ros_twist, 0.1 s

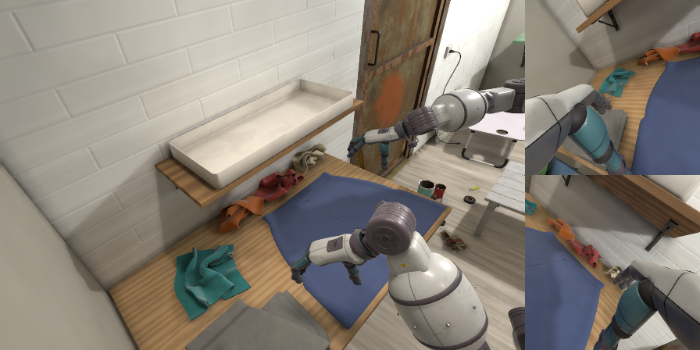R 682 -492 120, 19 -9 -98, 93 -29 21, 119, tips 21 -14 152, 30 130 154, 6 130 154. L 822 98 165, 0 0 -100, -100 0 0, 119, tips 21 13 152, 30 -130 154, 6 -130 154. Base. Camera 825 540 844, 23 -76 -61, -97 -20 -11

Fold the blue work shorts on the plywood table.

right_twist: {linear: {x: 0.083, y: 0.064, z: -0.019}, angular: {x: -0.03, y: -0.11, z: -0.14}}
right_gripper: {position: 0.119}
right_thumb: {thumb_x: 0.000, thumb_y: 0.000, thumb_z: 0.000}
right_index: {index_x: 0.000, index_y: 0.000, index_z: 0.000}
right_middle: {middle_x: 0.000, middle_y: 0.000, middle_z: 0.000}
left_twist: {linear: {x: 0.000, y: 0.000, z: 0.000}, angular: {x: 0.00, y: 0.00, z: 0.00}}
left_gripper: {position: 0.119}
left_thumb: {thumb_x: 0.000, thumb_y: 0.000, thumb_z: 0.000}
left_index: {index_x: 0.000, index_y: 0.000, index_z: 0.000}
left_middle: {middle_x: 0.000, middle_y: 0.000, middle_z: 0.000}
cmd_vel: {linear: {x: 0.000, y: 0.000}, angular: {z: 0.00}}
